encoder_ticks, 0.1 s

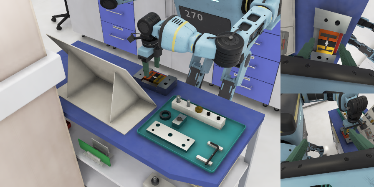R joints 55 60 21 136 -44 86 -12, 261 -234 349, 8 88 -46, 100 -8 3, 110. L joints 102 6 -82 92 -98 98 -2, 434 -42 77, -1 1 -100, -100 -6 1, 65. Torso joints 456. Base. Camera 1270 664 839, -57 -53 -63, -65 76 -6
2668,2731,2288,3590,1550,3031,1916,110,3207,2117,1120,3096,932,3167,2029,65,456,0,0,2048

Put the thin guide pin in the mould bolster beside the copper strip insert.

2665,2730,2288,3590,1548,3031,1916,110,3227,2209,1134,3168,968,3180,2013,65,457,0,0,2048
